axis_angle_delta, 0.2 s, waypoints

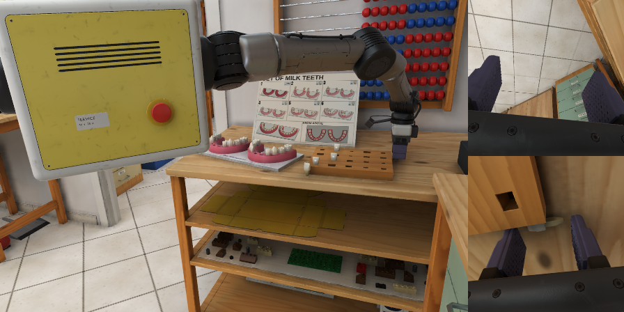R 138 -867 806, 1 1 -100, 72 -69 0, 54. L 448 15 1140, 0 0 -100, 0 -100 0, 94. Base. Camera -673 18 1196, 89 -32 -32, -36 -93 -6

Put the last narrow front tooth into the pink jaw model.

right position: 0.0 -0.1 -1.2; rotation: -0.18 0.40 0.90 0.9
left position: 0.0 0.0 0.0
